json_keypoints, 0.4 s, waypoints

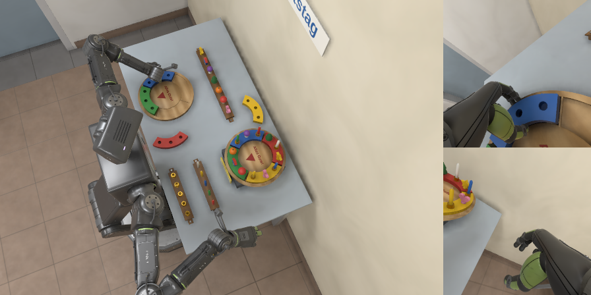R 351 -430 235, 5 -1 -100, 99 -15 5, 60, tips 15 9 125, 24 84 126, 6 84 125, -10 40 66, -21 39 60. L 267 538 36, 1 2 -100, 4 -100 -2, 44, tips 15 -16 124, 24 -75 126, 7 -75 125, -10 -43 55, -22 -42 51. Base. Camera 182 -558 1712, 14 33 -93, 93 -38 1
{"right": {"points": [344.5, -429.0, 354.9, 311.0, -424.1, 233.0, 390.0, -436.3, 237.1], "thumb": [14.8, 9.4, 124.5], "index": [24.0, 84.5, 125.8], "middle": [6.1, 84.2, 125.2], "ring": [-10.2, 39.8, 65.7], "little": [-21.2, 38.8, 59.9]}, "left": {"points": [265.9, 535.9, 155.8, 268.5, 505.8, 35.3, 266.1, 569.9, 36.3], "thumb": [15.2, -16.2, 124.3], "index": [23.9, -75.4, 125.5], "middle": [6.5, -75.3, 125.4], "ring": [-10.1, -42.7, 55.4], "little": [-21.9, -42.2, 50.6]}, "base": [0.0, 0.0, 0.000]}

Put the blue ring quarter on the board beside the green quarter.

{"right": {"points": [344.6, -429.0, 354.9, 310.9, -424.0, 233.0, 390.2, -436.3, 237.1], "thumb": [14.9, 9.4, 124.5], "index": [24.0, 84.6, 125.8], "middle": [6.0, 84.9, 125.3], "ring": [-10.2, 39.9, 65.0], "little": [-20.9, 38.7, 59.9]}, "left": {"points": [266.1, 535.8, 166.2, 269.1, 496.2, 45.6, 266.0, 579.1, 46.8], "thumb": [15.1, -6.4, 124.4], "index": [23.9, -86.0, 125.6], "middle": [6.5, -86.0, 125.6], "ring": [-10.1, -41.7, 58.4], "little": [-21.9, -41.2, 52.6]}}
